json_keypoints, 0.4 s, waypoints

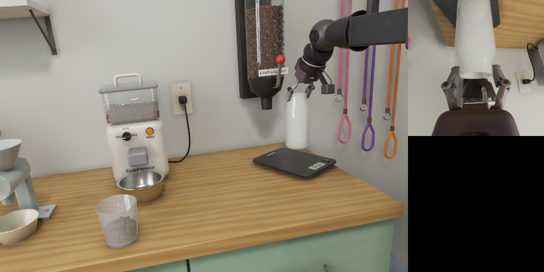R 501 647 231, 32 45 -83, -81 59 1, 51. Camera -370 373 378, 79 56 -27, 56 -83 -8
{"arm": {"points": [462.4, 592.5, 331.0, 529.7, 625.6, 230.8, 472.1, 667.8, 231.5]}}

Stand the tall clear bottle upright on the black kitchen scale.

{"arm": {"points": [518.2, 602.4, 331.6, 584.6, 634.3, 231.3, 533.4, 675.2, 231.9]}}
